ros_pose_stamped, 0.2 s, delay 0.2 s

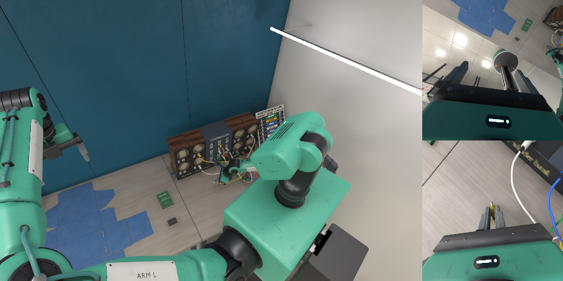R 546 -248 63, 39 28 -88, 58 -81 0, 11. L 529 397 780, 0 0 -100, 0 -100 0, 110. Base. Camera -34 391 1283, 50 -50 -70, -70 -71 1
right_pose: {position: {x: 0.5464, y: -0.2481, z: 0.0625}, orientation: {x: -0.922, y: -0.296, z: -0.238, w: 0.076}}
right_gripper: {position: 0.0108}
left_pose: {position: {x: 0.5287, y: 0.3972, z: 0.7799}, orientation: {x: 1.000, y: 0.000, z: -0.001, w: 0.000}}
left_gripper: {position: 0.1100}
base: {forward: 0.0000, left: 0.0000, turn_left: 0.000}

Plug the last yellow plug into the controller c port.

right_pose: {position: {x: 0.5299, y: -0.2635, z: 0.1541}, orientation: {x: -0.950, y: -0.183, z: -0.247, w: 0.049}}
right_gripper: {position: 0.0000}
left_pose: {position: {x: 0.5278, y: 0.3976, z: 0.7801}, orientation: {x: 1.000, y: 0.000, z: -0.001, w: 0.000}}
base: {forward: -0.0001, left: 0.0000, turn_left: 0.000}
